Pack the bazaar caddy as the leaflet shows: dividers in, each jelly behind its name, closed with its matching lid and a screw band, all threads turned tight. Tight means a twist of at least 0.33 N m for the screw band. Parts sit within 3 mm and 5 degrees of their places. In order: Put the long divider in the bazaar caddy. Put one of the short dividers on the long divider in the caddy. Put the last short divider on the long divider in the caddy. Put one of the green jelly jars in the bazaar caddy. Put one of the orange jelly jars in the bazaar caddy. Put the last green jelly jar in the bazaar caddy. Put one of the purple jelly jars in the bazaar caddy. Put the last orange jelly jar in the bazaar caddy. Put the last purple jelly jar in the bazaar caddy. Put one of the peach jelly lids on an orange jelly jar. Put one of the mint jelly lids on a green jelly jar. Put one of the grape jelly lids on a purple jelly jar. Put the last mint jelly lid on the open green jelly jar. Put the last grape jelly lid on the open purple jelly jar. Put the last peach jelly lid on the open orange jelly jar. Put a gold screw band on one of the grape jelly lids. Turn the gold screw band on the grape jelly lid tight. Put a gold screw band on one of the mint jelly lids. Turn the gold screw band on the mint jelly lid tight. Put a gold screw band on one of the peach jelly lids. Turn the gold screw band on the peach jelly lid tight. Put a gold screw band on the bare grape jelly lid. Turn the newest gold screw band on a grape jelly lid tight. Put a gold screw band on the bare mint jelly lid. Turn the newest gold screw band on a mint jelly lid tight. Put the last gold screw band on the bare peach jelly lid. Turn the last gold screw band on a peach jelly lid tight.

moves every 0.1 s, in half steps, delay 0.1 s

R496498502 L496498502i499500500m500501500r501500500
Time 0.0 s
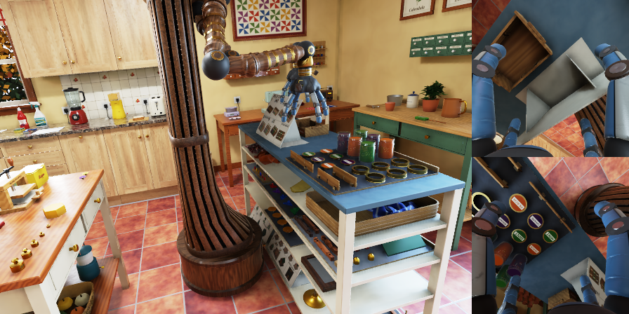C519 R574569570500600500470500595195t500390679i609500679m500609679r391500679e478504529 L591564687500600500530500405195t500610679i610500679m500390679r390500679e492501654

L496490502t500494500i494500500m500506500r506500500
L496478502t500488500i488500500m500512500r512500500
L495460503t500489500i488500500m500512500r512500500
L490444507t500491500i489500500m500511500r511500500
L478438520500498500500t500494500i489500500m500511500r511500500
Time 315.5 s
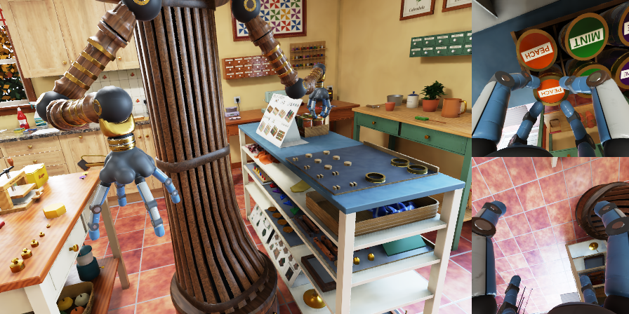C519 R427590406500600500574500568195t500390679i609500679m500609679r391500679e351525476 L626597698501600501431500572053t500535677i537499677m497463677r461502678e572542611

L496516502498498501500
L496516502
L498516501498500501500r520498492
Lt500488495i481501493m501519492
hold
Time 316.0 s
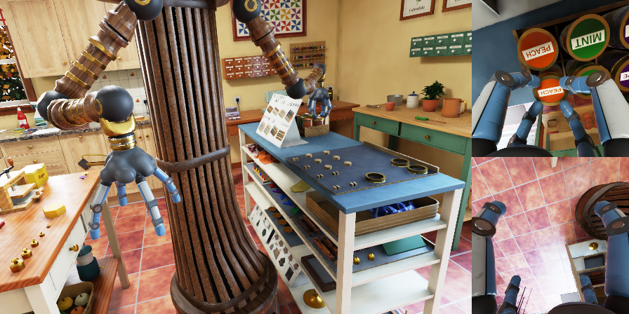C519 R427589407500600500574500568195t500390679i609500679m500609679r391500679e350525476 L626597698500600500429500570053t500535677i538499677m499463678r462501678e573542611

L496514502t500490496i484501494m501517493r517499493
L496512502t500498498i493501497m501507497r508499497
L498508501t500507500i504501500m501495500r496499500
L498504501t500511501i509501501m501490501r491499501
L496498502t500512502i510500502m501489502r490498502
L498488501t500510502i510500502m501488502r489499502
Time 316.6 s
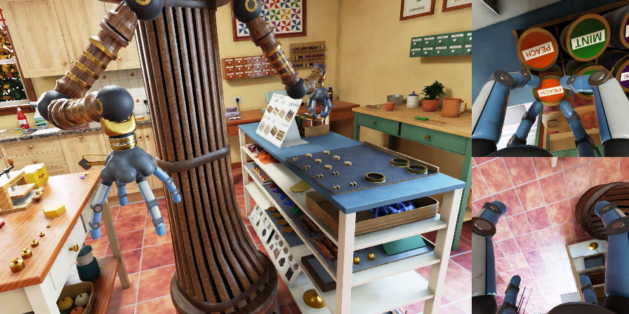C519 R428589407500600500574500568195t500390679i609500679m500609679r391500679e350525476 L626597698500600500429500570059t500540677i539500677m499461677r461501677e573542611

L498480501t500503501i503500501m500496501r491499502
L498474501t500499500m501500500r497500500
L498478501i499500500m500502500r501500500
Lr503500500
hold
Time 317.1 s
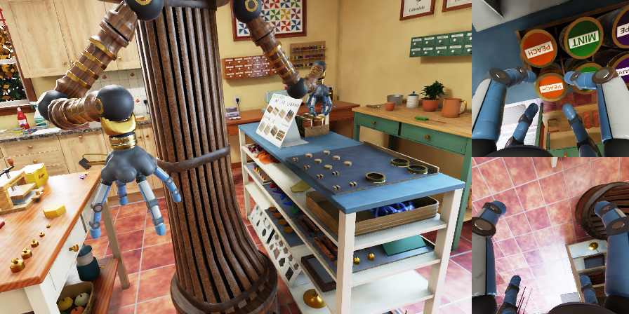C519 R428589407500600500574500568195t500390679i609500679m500609679r391500679e350525476 L626592698500600500429500570075t500547679i548500679m500452679r451500679e574541611

L496500502
hold
L497494499t500502500i502500500m500498500r498500500
L496484493
L497478477500496500500t500502500m500498500
L499476452500492500500
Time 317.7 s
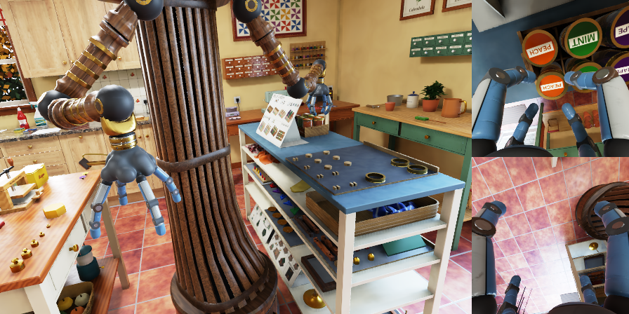C519 R428589407500600500574500568195t500390679i609500679m500609679r391500679e350525476 L626590698500600500429500570077t500548679i549500679m500452679r452500679e574541611

L499482425500488500500
L498494396498484501500
L499504380498480501500
L497510377498480501500e445534433
L496510388498482501500
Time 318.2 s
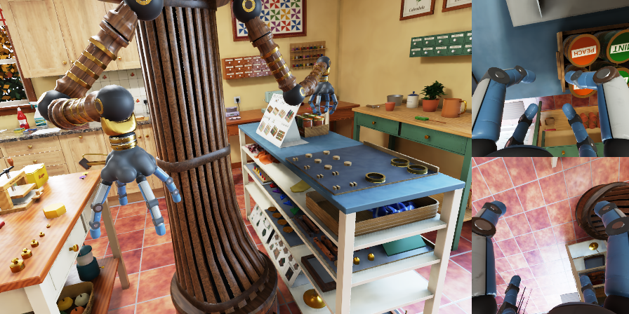C519 R428589407500600500574500568195t500390679i609500679m500609679r391500679e350525476 L626587675500600501420500560078t500549679i549500679m500451679r451500679e564548597

L497508412498486501500
L499508429496488502500e472510469
L500508436496488500500e483504461
L500506436496490500500e485504456
L498506432498490501500e484504459
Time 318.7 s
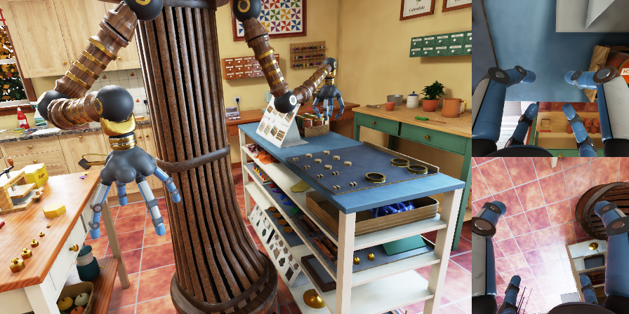C519 R427589407500600500574500568195t500390679i609500679m500609679r391500679e350525476 L626589650501600501412500548078t500549679i549500679m500451679r451500679e553554585

L499506429498488501500e481504461
L501504428498488501500e480502463
L500506427498488501500e476502465
L499506425498488501500e473504468
L499506420498488501500e472504474
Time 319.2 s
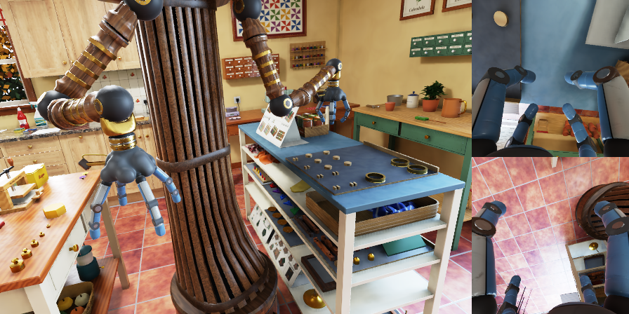C519 R427589407500600500574500568195t500390679i609500679m500609679r391500679e350525476 L626591630501600501408500538078t500549679i549500679m500451679r451500679e545555574

L500506418498486501500e471504477
L501508415498486501500
L501508411496486502500
L499508407496486502500
L500508404498484501500
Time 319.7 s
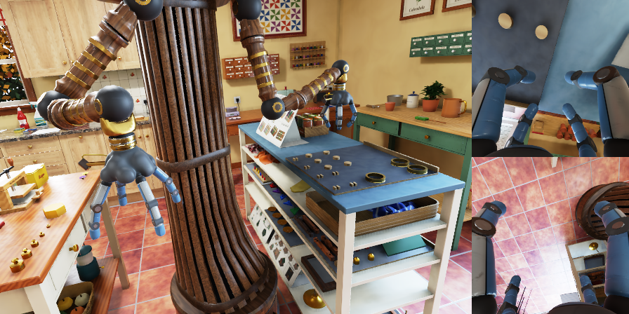C519 R427589407500600500574500568195t500390679i609500679m500609679r391500679e350525476 L626592606501600501403501525078t500549679i549500679m500451679r451500679e535557569

L500508395498482501500
L500508382498482501500e484488441
L500510377498480501500
L499510376498480501500
L500508377498480501500
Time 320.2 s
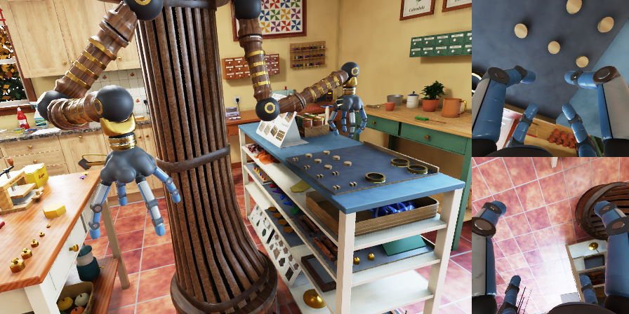C519 R427589407500600500574500568195t500390679i609500679m500609679r391500679e350525476 L627595575501600501400501508078t500549679i549500679m500451679r451500679e528555557

L501508379498480501500
L501508379498480501500
L500508377500482500500
L500508377500482500500
L500510377500480500500e492462428
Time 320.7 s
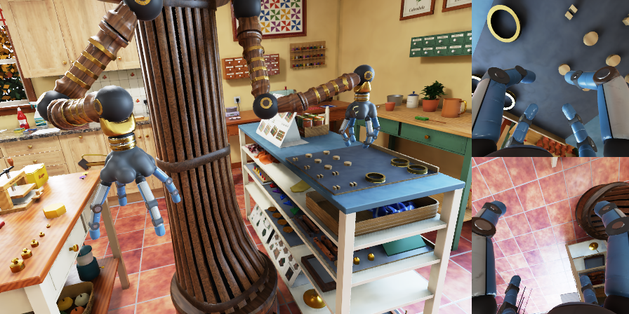C519 R427590407500600500574500568195t500390679i609500679m500609679r391500679e350525476 L626598540500600500401500488078t500549679i549500679m500451679r451500679e525548539

L503510383499480498500e495460431
L503512387499482498500
L500518409499486498500
L500526436497490499500
L498528465497494499500
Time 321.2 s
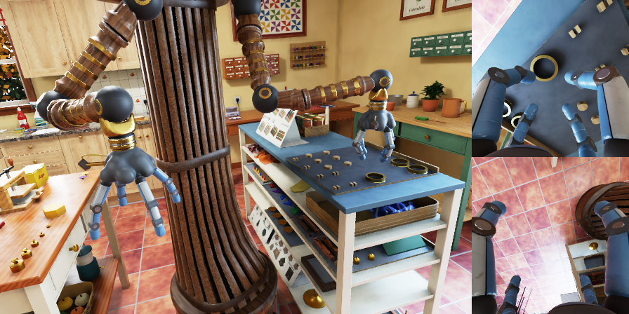C519 R427590406500600500574500568195t500390679i609500679m500609679r391500679e350525476 L627602508500600501404500471078t500549679i549500679m500451679r451500679e524539522

L499522489
L501514502
hold
hold
hold
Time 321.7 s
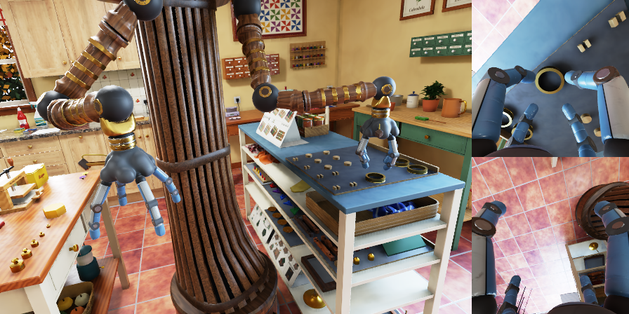C519 R427589407500600500574500568195t500390679i609500679m500609679r391500679e350525476 L627607503500600500405500468078t500549679i549500679m500451679r451500679e524538521

hold
hold
L503500505
hold
hold
hold
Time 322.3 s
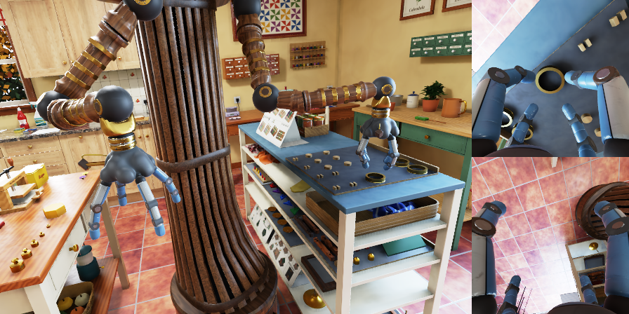C519 R427589407500600500574500568195t500390679i609500679m500609679r391500679e350525476 L627607504500600500405500468078t500549679i549500679m500451679r451500679e525538521

L499514503
L500532504
L502550504
L501558502
L499546503
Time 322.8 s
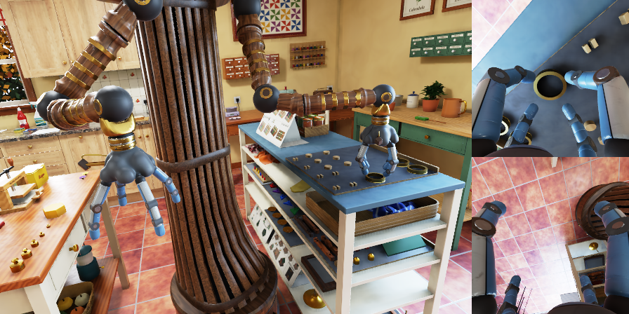C519 R427590407500600500574500568195t500390679i609500679m500609679r391500679e350525476 L627615504500600500405500468078t500549679i549500679m500451679r451500679e525539523

L499526503
L499510503
hold
hold
hold
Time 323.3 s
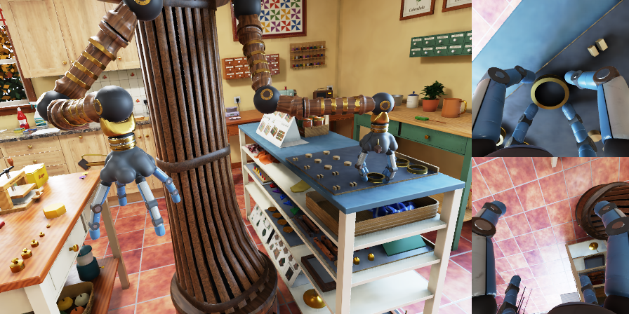C519 R427590407500600500574500568195t500390679i609500679m500609679r391500679e350525476 L627621504500600500405500468078t500549679i549500679m500451679r451500679e526541525

Lt500498500i497500500m500503500r504500500
Lt500495500i495500500m500505500r506500500
Li495500500m500505500
Lt500495500i495500500m500505500r505500500
Lt500499500i499500500m500501500r502500499
Lt500497499i495500498m500505498r506500498
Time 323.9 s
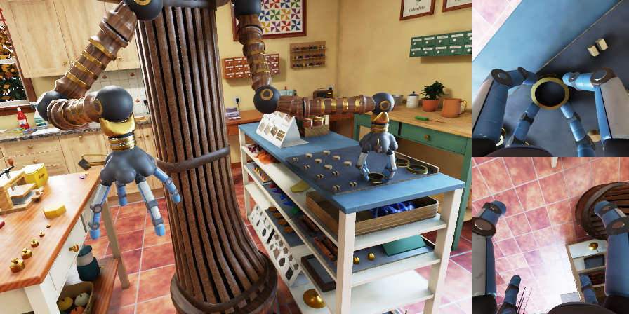C519 R427590407500600500574500568195t500390679i609500679m500609679r391500679e350525476 L627621504500600500405500468069t500544679i545500679m500456679r456500680e526541525

Lt500494497i490500496m500510496r511500496
Lt500492497i487500496m500512496r513500496
hold
Li489500497
hold
Li489500496
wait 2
L500484504500498500500e499492489
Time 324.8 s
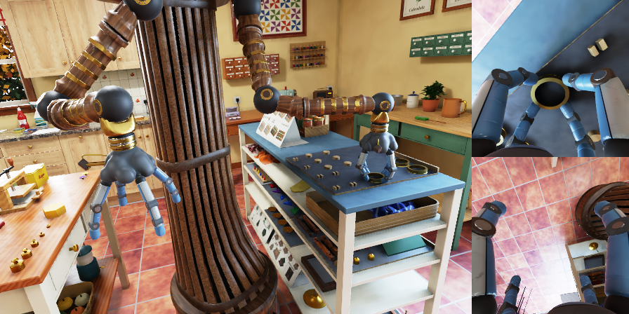C519 R427590407500600500574500568195t500390679i609500679m500609679r391500679e350525476 L627621504500600500405500468067t500543678i544500678m500457678r458500679e526541525

L501468506e497490486
L500452522500494500500e496494491
L500446549500488500500e495498498
L501454580500478500500
L501466606501472502500
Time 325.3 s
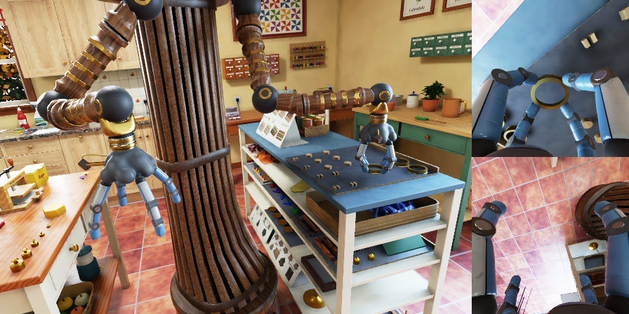C519 R427590406500600500574500568195t500390679i609500679m500609679r391500679e350525476 L627611509501600500407500463067t500543678i544500678m500457678r458500679e524540524

L500478623501468502500
L500484627501464502500
L501484629501464502500
L501484629500464500500e520506510
L501484629500466500500e527504509
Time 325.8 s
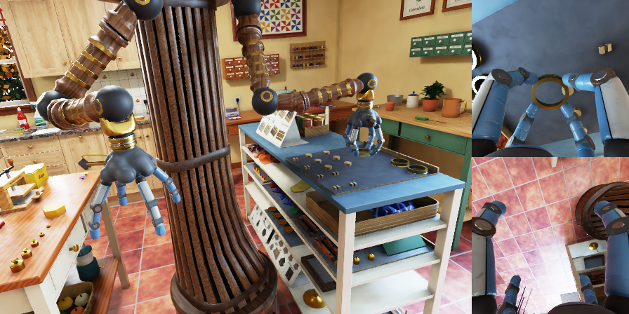C519 R427589407500600500574500568195t500390679i609500679m500609679r391500679e350525476 L627604540500600500423500437067t500543678i544500678m500457678r458500679e524543529

L500484627501466502500
L501484629503464501500
L501484629503464501500
L501484629501466502500
L501484629500466500500
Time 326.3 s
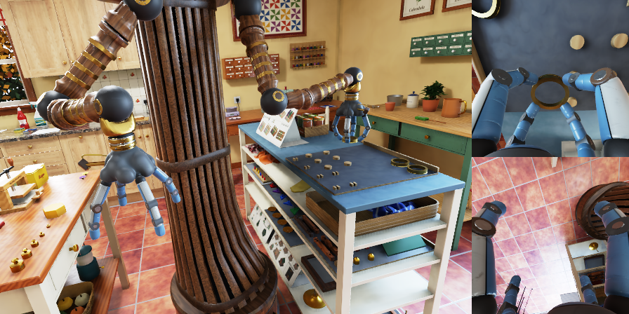C519 R427590407500600500574500568195t500390679i609500679m500609679r391500679e350525476 L627600575500600500448500414067t500543678i544500678m500457678r458500679e534544533

L500484627502466499500
L500484627502464499500
L499484625502464499500
L500484623502466499500
L496484623502468499500
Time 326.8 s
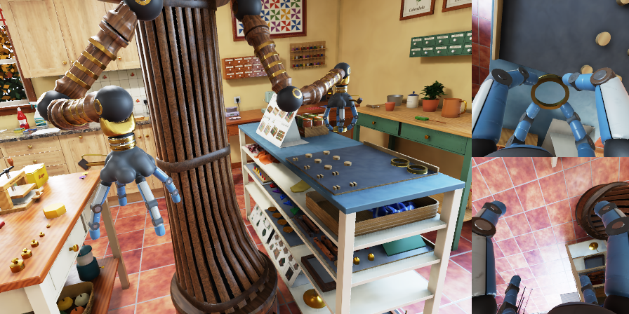C519 R427590407500600500574500568195t500390679i609500679m500609679r391500679e350525476 L627595610500600499480499402067t500543678i544500678m500457678r458500679e552544543

L487484624502466499500
L479484624502464499500
L471484623502466499500i489499497m499510497r512501496
L468484621502466499500
L466484621502466499500e558480563
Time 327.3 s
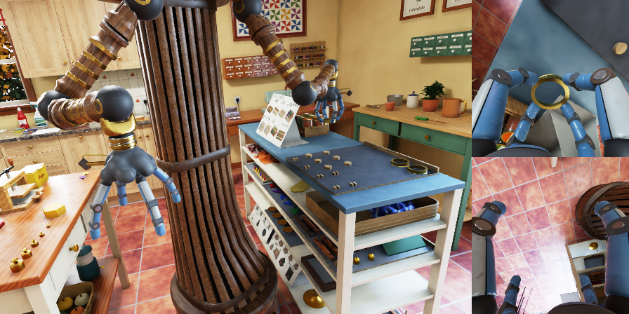C519 R428589407500600500574500568195t500390679i609500679m500609679r391500679e350525476 L623591644499600499513499401067t500543678i544500678m500457678r458500679e571541558

L464484622504466498500e558476568
L465484620504464498500
L465482620502464499500
L464482622503466501500
L464484622503466501500
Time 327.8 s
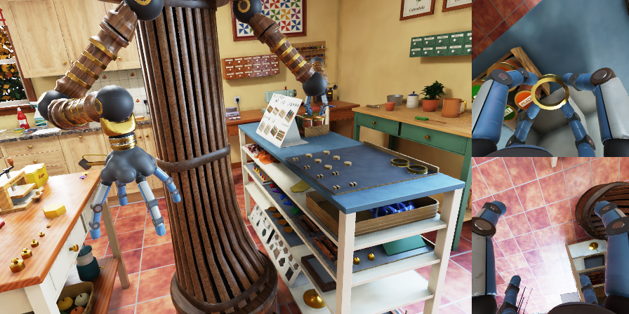C519 R428589407500600500574500568195t500390679i609500679m500609679r391500679e350525476 L614586677500600499546499411067t500543678i544500678m500457678r458500679e587534580

L466484621502466499500
L466482621504466498500
L465482620504466500500
L468484616504466500500
L469488609504468498500
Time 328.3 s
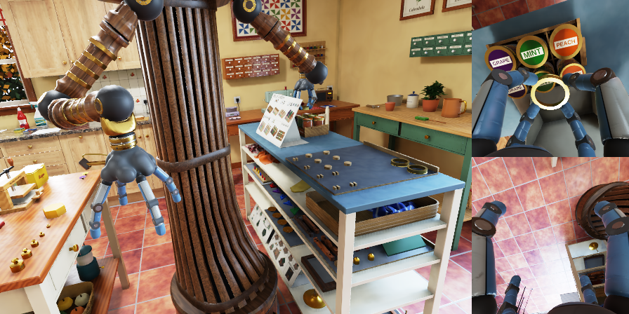C519 R428589407500600500574500568195t500390679i609500679m500609679r391500679e350525476 L604582711500600499572499431067t500543678i544500678m500457678r458500679e596523609

L473502587502474499500
L483514562502482499500e497476553
L492520533504492500500e496490524
L500518509504498500500
L502510499
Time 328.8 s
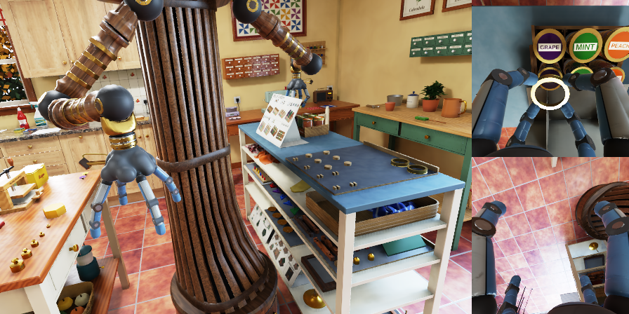C519 R428589407500600500574500568195t500390679i609500679m500609679r391500679e350525476 L598584733500600499585500448067t500543678i544500678m500457678r458500679e596514629

hold
hold
hold
hold
hold
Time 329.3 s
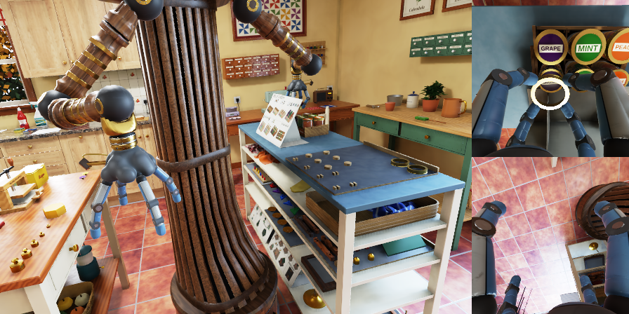C519 R428589407500600500574500568195t500390679i609500679m500609679r391500679e351525476 L598585732500600500585500448067t500543678i544500678m500457678r458500679e595515629

L496498497
hold
hold
L497498499
hold
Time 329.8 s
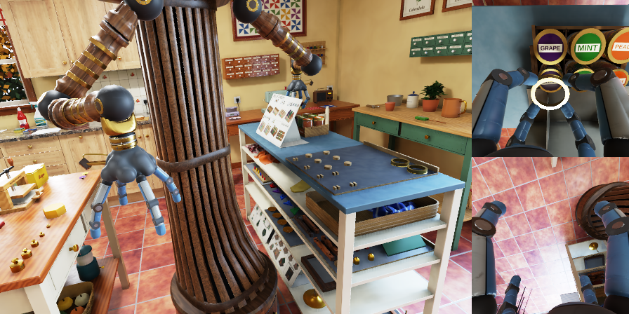C519 R428589407500600500574500568195t500390679i609500679m500609679r391500679e351525476 L598585732500600500585500448067t500543678i544500678m500457678r458500679e595515628

hold
L497508499
L497520499
L496532497
L496538497i489501496m501510497r512499496
L495536498
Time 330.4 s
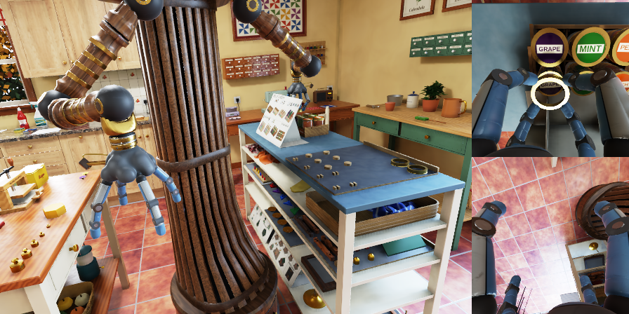C519 R428589407500600500574500568195t500390679i609500679m500609679r391500679e351525476 L598590732500600500585500448067t500543678i544500678m500457678r458500679e594517628

L496530500
L497522499
L498514501
L498510501
L497506499
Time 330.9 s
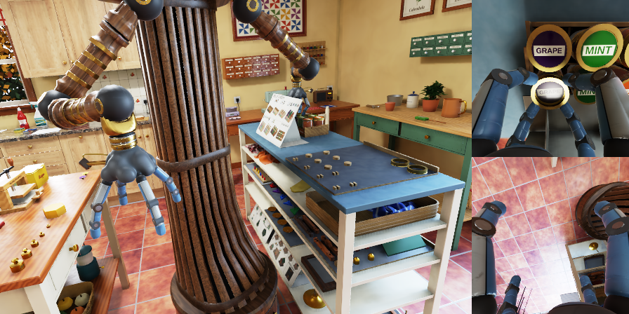C519 R428589407500600500574500568195t500390679i609500679m500609679r391500679e351525476 L598598732500600500585500448067t500543678i544501678m501457678r458499679e592519628

L497502499
Li488499497m499510497r511501496
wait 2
Lt500497499i494500498m499505498r506501498
Lt500501500i500500499m501500500r501500500
Li501500500m500499500r499500500
Lt500502500i502500500m500499500r498500500
Lt500502500i502500500m500498500r498500500
Lt500502500m500498500r498500500
Lt500501500
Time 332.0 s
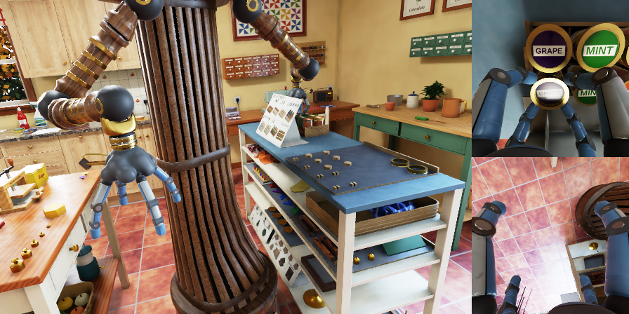C519 R428589407500600500574500568195t500390679i609500679m500609679r391500679e351525476 L598598732500600500585500448071t500546678i547500679m501455679r456500679e592520628

Lm500498500r497500500
Lt500501500m499499500
Li501500500m499499500
L498492501
L498482501m500499500
L497476499
L497474499
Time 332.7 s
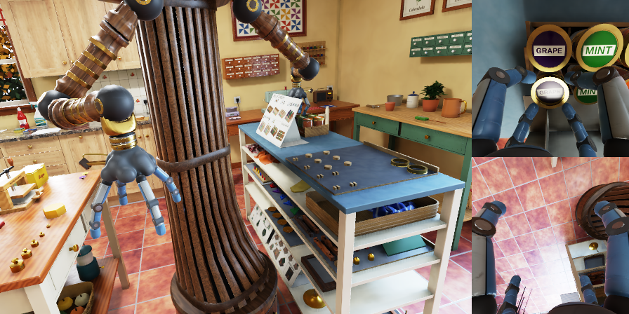C519 R428589407500600500574500568195t500390679i609500679m500609679r391500679e351525476 L598597732500600500585500448076t500548678i548500678m500452679r452500679e592519628

L498478501
hold
hold
hold
L498498501500456500500t500496500i495500500m500505500r506500500
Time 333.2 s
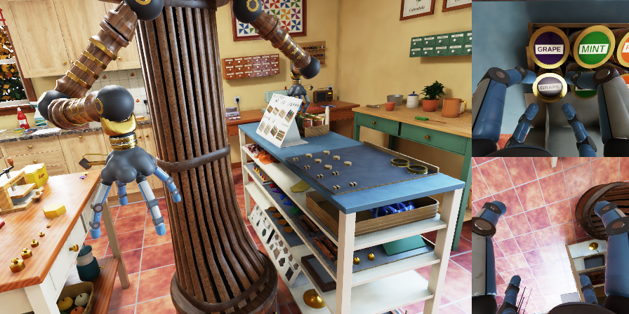C519 R428589407500600500574500568195t500390679i609500679m500609679r391500679e351525476 L598593732500600500585500448076t500548678i548500678m500452679r452500679e593518628

L496496502500412500500t500490500i490500500m500511500r511500500
L498496501499400498500t500489500i489500500m500512500r512500500e529464504
L498498501500402500500t500499500i497500499m500503499r503500499
L500498500500402500500t500501501i500499500m500501500r501500500
L499498498500402500500t500497500i496500500m500503500r502500500
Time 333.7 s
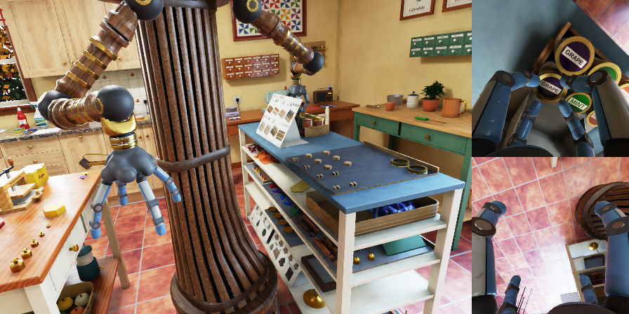C519 R428589407500600500574500568195t500390679i609500679m500609679r391500679e350525476 L598593732500600500599500517056t500538678i539500678m500462679r463500679e598511629

L497498499501404502500t500491497i489500496m500512496r512500496
L497498499501404502500t500483493i476500490m500524489r525500489e520468504
L497498499500418500500t500499501i499500501m500500501r500500501
L498496501500458500500t500499501i499500501m500501501r501500501
L496504502t500507504i511500506m500488506r487500506
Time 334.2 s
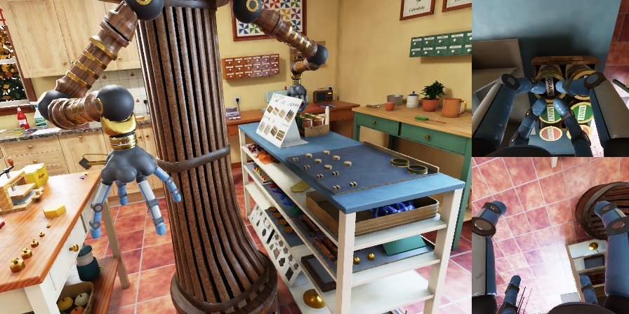C519 R428589407500600500574500568195t500390679i609500679m500609679r391500679e350525476 L598593732500600500548500588031t500527675i524500673m500477673r478500673e603504630

L498516501500500500500
L497520499500516500500
L497512499500554500500
L496510497500586500500t500502501r497501501
L497510499500598500500i503501501m500497501
